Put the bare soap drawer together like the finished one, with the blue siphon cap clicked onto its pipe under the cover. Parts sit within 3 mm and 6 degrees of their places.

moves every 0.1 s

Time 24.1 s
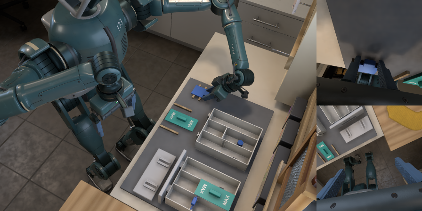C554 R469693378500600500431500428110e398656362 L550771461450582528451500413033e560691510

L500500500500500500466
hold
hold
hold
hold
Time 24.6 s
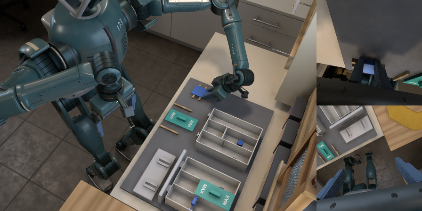C554 R469693378500600500431500428110e398656362 L550771461450582528451500413023e560691510

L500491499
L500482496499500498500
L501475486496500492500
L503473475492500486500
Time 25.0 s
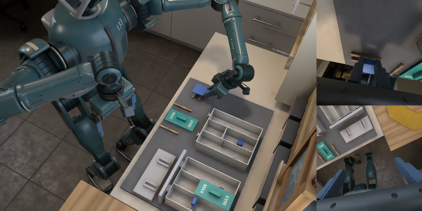C554 R469693378500600500431500428110e398656362 L550764458457587525450500413024e560687512

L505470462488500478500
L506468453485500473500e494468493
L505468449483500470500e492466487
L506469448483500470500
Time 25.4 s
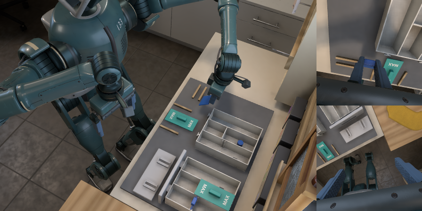C554 R469693378500600500431500428110e398656362 L552750438495600504451501413023e558675509

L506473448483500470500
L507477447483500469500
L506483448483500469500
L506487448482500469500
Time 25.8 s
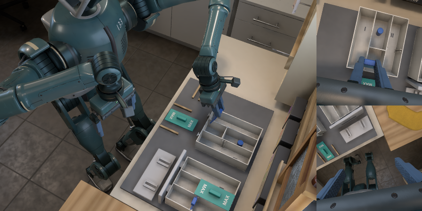C554 R469693378500600500431500428110e398656362 L554742416538590479451501413023e553665497

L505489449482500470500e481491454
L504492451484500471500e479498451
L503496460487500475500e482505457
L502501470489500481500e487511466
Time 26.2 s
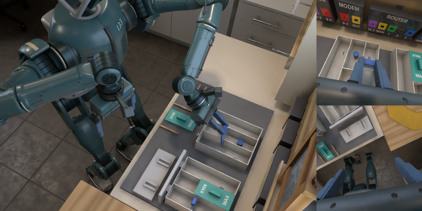C554 R469693378500600500431500428110e398656362 L556739397568563462451501413023e544663478

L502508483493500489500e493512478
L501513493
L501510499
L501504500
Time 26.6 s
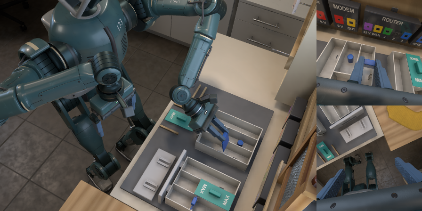C554 R469693378500600500431500428110e398656362 L556743394572556460451500413023e543667471

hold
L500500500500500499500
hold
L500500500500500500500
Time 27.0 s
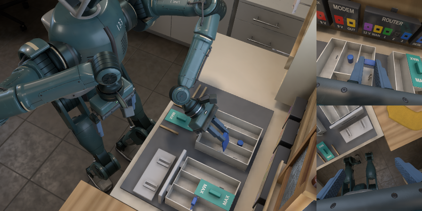C554 R469693378500600500431500428110e398656362 L556743394572556460451500413023e542668471

L500501501
L501504502
L501507502
L501508502
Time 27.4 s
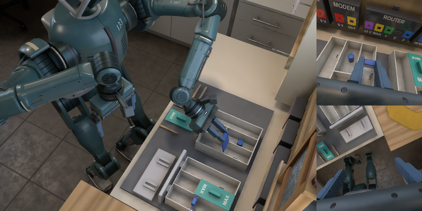C554 R469693378500600500431500428110e398656362 L556745394572556460451500413023e543669471

L501507501
L501507500
L500507500
hold
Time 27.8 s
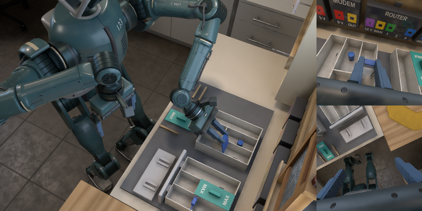C554 R469693378500600500431500428110e398656362 L557748395572556460451500413023e543671470

hold
L500500500
hold
L500501500
L500507500e504508501
L500515500e507519500
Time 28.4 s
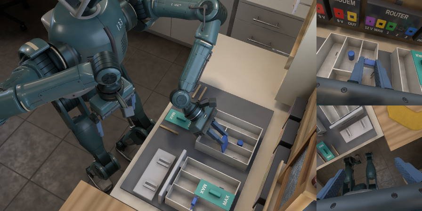C554 R469693378500600500431500428110e398656362 L556750395572556460451500413023e544672470

L500520500
L500521500
L500517500
L499513500
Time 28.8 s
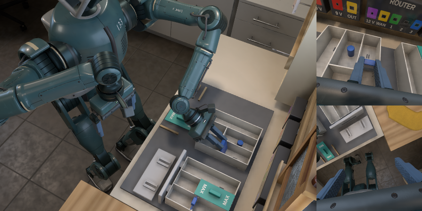C554 R469693378500600500431500428110e398656362 L557757394573555459451500413023e545680469

L498508501
L498504501
hold
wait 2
L498501501500500501511
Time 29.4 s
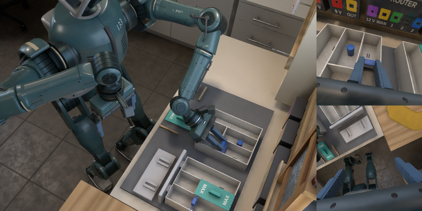C554 R469693378500600500431500428110e398656362 L557759394573555459451500413023e545681468

hold
hold
hold
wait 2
L499492500
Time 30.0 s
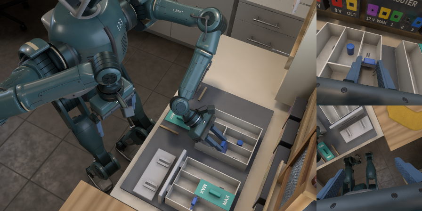C554 R469693378500600500431500428110e398656362 L557759394572556459451499413032e545681468

L499484501
L498478503501500501500
L494480506502500503504
L487488513504500507500e501484510
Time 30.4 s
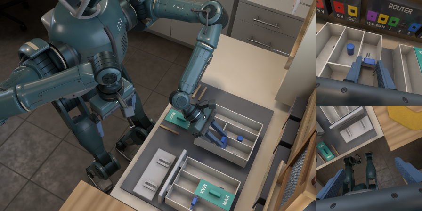C554 R469693378500600500431500428110e398656362 L555752396571558460451499413032e546676472

L478498522507500511500e503485513
L470505532509500516500e506489518
L462509539511500519500e508492521
L458511543512500521500e509495522
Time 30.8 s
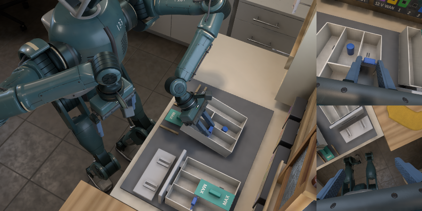C554 R469693378500600500431500428110e398657362 L543753409556577468451499413031e549671479

L457511544513500522500e509499521
L460510541512500521500e509501520
L464510536511500518500e507504515
L472511528509500514500e506505511
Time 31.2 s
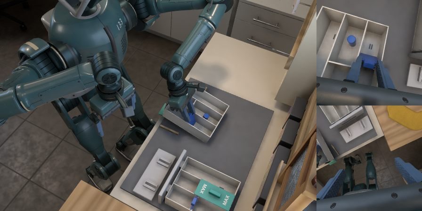C554 R469693378500600500431500428110e398656362 L528755425532593481451499413031e552670488

L480511521507499511500e504505507
L488510514
L493509509503499504500
hold
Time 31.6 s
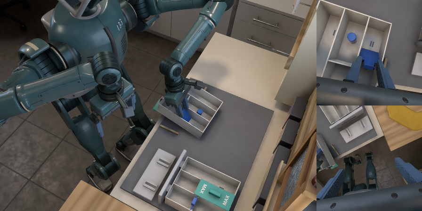C554 R469693378500600500431500428110e398656362 L523756429524596485450499413032e553671490

hold
hold
hold
hold
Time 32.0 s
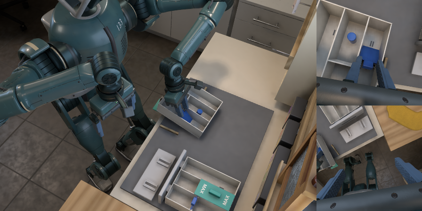C554 R469693378500600500431500428110e398656362 L523756429524596485451499413032e553671490

hold
hold
L499504502501500501500
L501500500500500500495
L501500499
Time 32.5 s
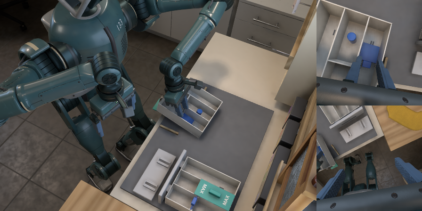C554 R469693378500600500431500428110e398657362 L523756430524596485450499413030e553671490

hold
hold
L501499500
L501494499
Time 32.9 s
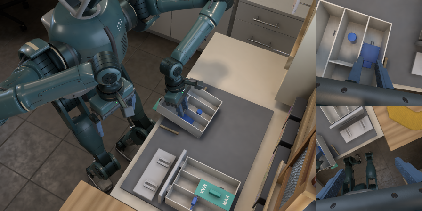C554 R469693378500600500431500428110e398656362 L523755429524596485450499413027e553671490

L503488499
L505487501502500503500
L507490504504501506540
L511496509507502511540
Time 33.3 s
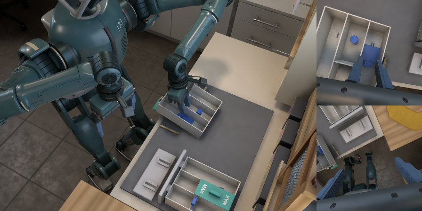C554 R469693378500600500431500428110e398656362 L525751430520597488450500413030e554669494

L515501515510502516540
R500500500 L516503518512503519533
L516503518512503519500
L513502514510503516500
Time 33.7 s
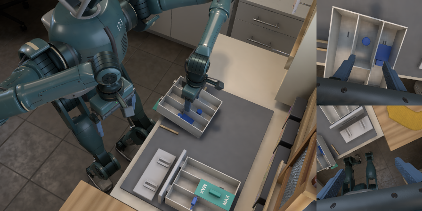C554 R469693378500600500431500428110e398656362 L531751436494600504447500415066e557675503

L509502510507502511500
L504501505504501505500
hold
L500500500
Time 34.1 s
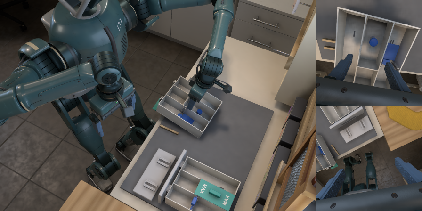C554 R469693378500600500431500428110e398656362 L534751439484598511445500416072e558678504

hold
L500501500
L499506500
L497512500
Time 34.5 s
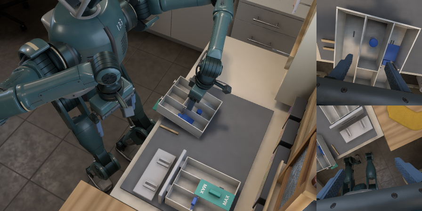C554 R469693378500600500431500428110e398656362 L533753439485598511445500416072e558678504

L496517500500500501500
L496518501
L497516501
L498512501e500501497
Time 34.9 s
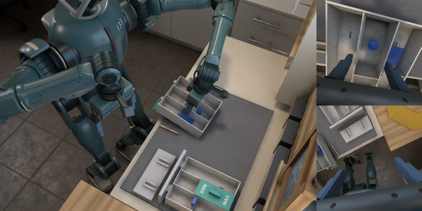C554 R469693378500600500431500428110e398656362 L532760439484598511445500416072e559681502

L499506501e500499499
hold
hold
L500500499500500500480
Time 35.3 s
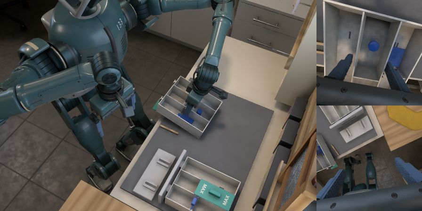C554 R469693378500600500431500428110e398656362 L532761439484598511445500416072e559681502

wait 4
L500501500500500500492
hold
hold
L500494500
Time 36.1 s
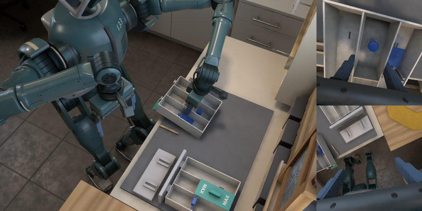C554 R469693378500600500431500428110e398656362 L532761439484598511445500416060e559681502

L501487499499500499500
L506485494498499497500
L513488488497499495500
L521493481496499493500
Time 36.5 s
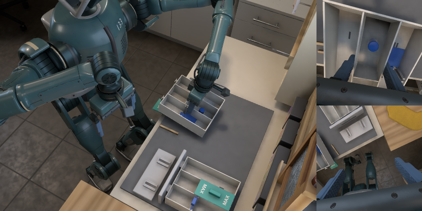C554 R469693378500600500431500428110e398656362 L534756437488599508446500416060e558679502

L526496476495499491500
L528499473495498492500
L528502473496498495500
L528504473
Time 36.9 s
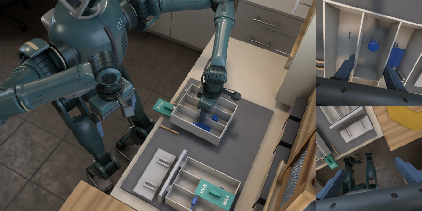C554 R469693378500600500431500428110e398656362 L546756426498600501448500415060e557679496

L529506472499499499500
L530507471500498499500
L531507471
L530507471500499499500
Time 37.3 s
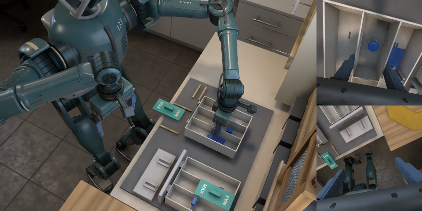C554 R469693378500600500431500428110e398656362 L559759413499600501450500414060e555684485

L526508475
L518509483499499500500
L510510491
L504507496500499499500
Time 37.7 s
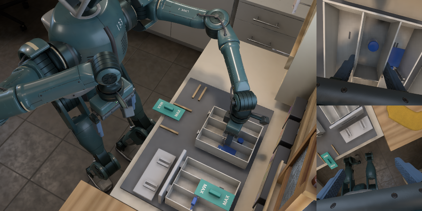C554 R469693378500600500431500428110e398656362 L567763405499600500451499413060e552690476

L500502499
L500499500500500500500
hold
hold
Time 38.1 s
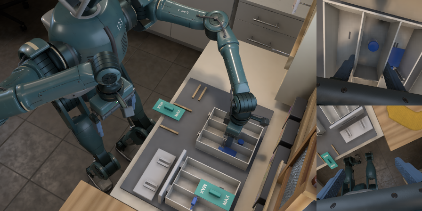C554 R469693378500600500431500428110e398656362 L567764405499600500451500413060e551691476

L499500500
L499501500
L500502500
L500502500
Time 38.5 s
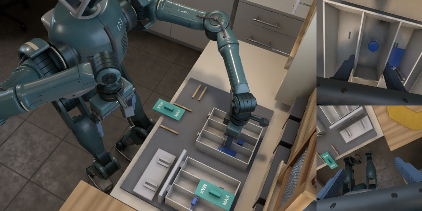C554 R469693378500600500431500428110e398656362 L567765405499600500451500413060e551691476

hold
L500501500
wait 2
L500502500500500499512
hold
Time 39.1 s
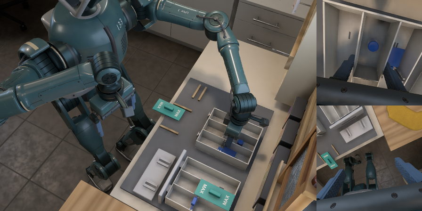C554 R469693378500600500431500428110e398656362 L567765405499600500451500413066e551691476

hold
hold
L500495500
L500487500
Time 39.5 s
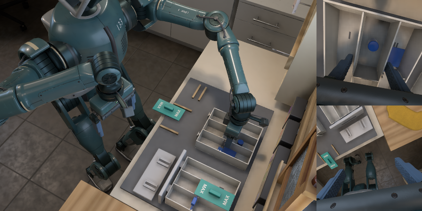C554 R469693378500600500431500428110e398656362 L567764405500600500451500413072e551691476

L500481500500501500500e499486501
L500479499500503500500e499488500
L499484497500509500510e498491499
L498492496500516500500e499499496
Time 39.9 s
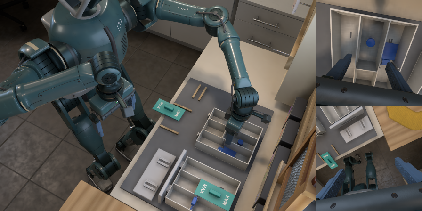C554 R469693378500600500431500428110e398657362 L566757404500600500443500418081e551686476

L497498493501524500500e496501493
L496501491501530500500e495503491
L496501490500533500500
L496501491500534500500
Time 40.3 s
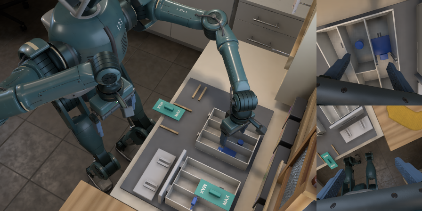C554 R469693378500600500431500428110e398656362 L565757400500600500413500450082e549687473

L496501491500534500500
L495501490500534500500
L496501490500534500500
L496501490500534500500
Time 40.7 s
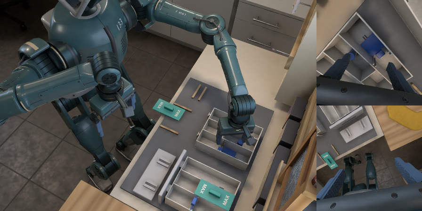C554 R469693378500600500431500428110e398656362 L563757396500600500400500499082e547689469

L496501490500534500500
L495501490500533500500
L496501492500528500500
L498501494500521500500
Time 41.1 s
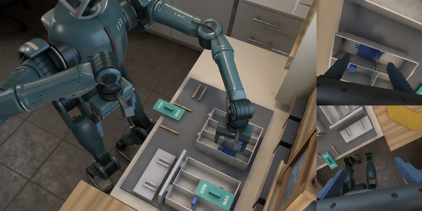C554 R469693378500600500431500428110e398656362 L561757392500600500409500542082e545691466

L499500497500513500500
hold
hold
hold
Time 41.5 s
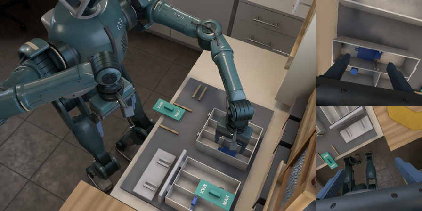C554 R469693378500600500431500428110e398656362 L561757392500600500413500549082e544692465

L500508500500500500500
L500517500
L499525500500501500500
L499527500
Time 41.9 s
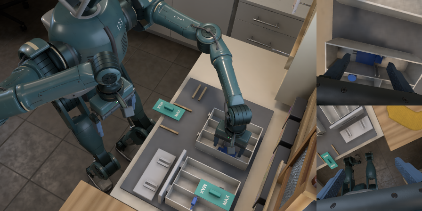C554 R469693378500600500431500428110e398656362 L561765392500600500413500550082e544695464

L499524500500501501500
L500519500
L500512500
L500507500
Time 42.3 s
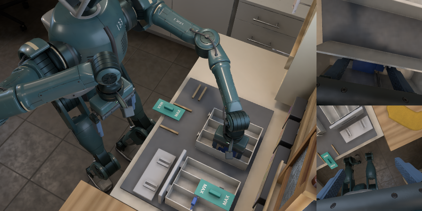C554 R469693378500600500431500428110e398656362 L561772392499600500413499550082e543700463

L500503500
hold
L499501500500500500476
hold
hold
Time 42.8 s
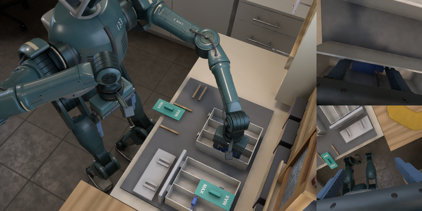C554 R469693378500600500431500428110e398656362 L560772392499600500413499550070e543700463

hold
hold
hold
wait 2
L501494500
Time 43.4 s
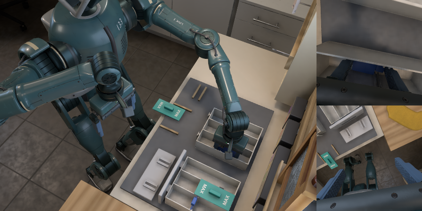C554 R469693378500600500431500428110e398656362 L560772392499600500413499550067e543700463

L501486500
L500480500
L500478500
L500477500
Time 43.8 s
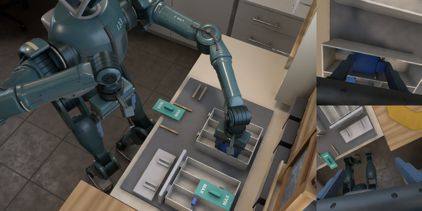C554 R469693378500600500431500428110e398656362 L560764392499600500413499550067e544696464

L500477500
L500479500
L500483500
L500490500
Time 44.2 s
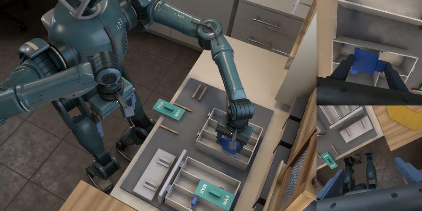C554 R469693378500600500431500428110e398656362 L560756392499600500414499550067e545692465

hold
hold
L499500504500495500500
L497500509500488500500
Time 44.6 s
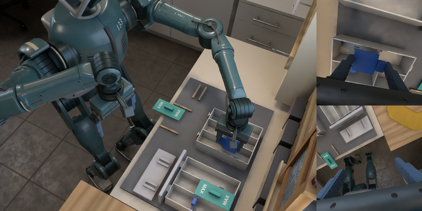C554 R469693378500600500431500428110e398656362 L560756393499600500411499546067e545691466

L497499517500479500500
L495499523501473501500e513488522
L494499526501469501500e513487525
L494499526501467501500
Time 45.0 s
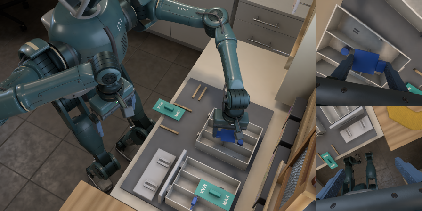C554 R469693378500600500431500428110e398656362 L558755403498600500400498507067e550687475

L494499527501467501500
L494499527501466501500
L494499527501466500500
L494499527501466500500
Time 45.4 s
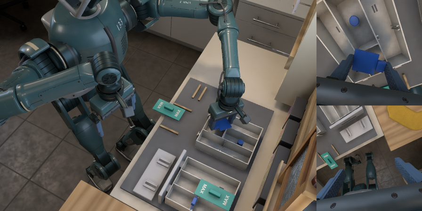C554 R469693378500600500431500428110e398656362 L556755414498600501409498458067e555683486

L494499527502467501500
L494499527502467501500
L494500527502467500500
L494500527501466500500e503491524
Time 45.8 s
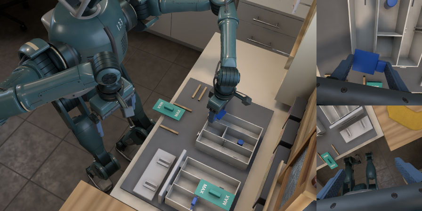C554 R469693378500600500431500428110e398656362 L553755426497600502439500421067e558680497

L494500527501466500500
L494500527502466500500
L494501527502467500500
L494501527502467500500
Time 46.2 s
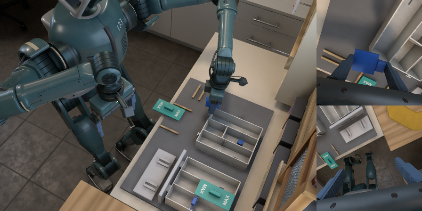C554 R469693378500600500431500428110e398656362 L551755438496600502485502401067e558678507

L494501527502467501500
L494501526502467501500e499496524
L494501527502466500500e498496525
L494501527502467500500e497498525
